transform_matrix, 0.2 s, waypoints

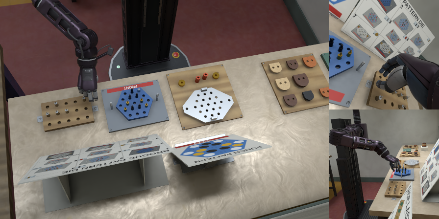R 419 -365 892, 9 -2 -100, 97 -24 9, 18, tips 13 25 104, 20 55 105, 5 55 106, -9 34 55, -18 34 49. Base. Camera 964 -362 1908, -38 20 -90, 29 95 9
matrix: 0.239 0.967 0.088 0.419 0.971 -0.238 -0.020 -0.365 0.002 0.090 -0.996 0.892; gripper: 0.018; thumb: 0.013 0.025 0.104; index: 0.020 0.055 0.105; middle: 0.005 0.055 0.106; ring: -0.009 0.034 0.055; little: -0.018 0.034 0.049
base: 0.000 0.000 0.000

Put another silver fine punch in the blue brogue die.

matrix: 0.323 0.942 0.086 0.422 0.946 -0.322 -0.025 -0.423 0.004 0.090 -0.996 0.892; thumb: 0.012 0.025 0.104; index: 0.020 0.054 0.105
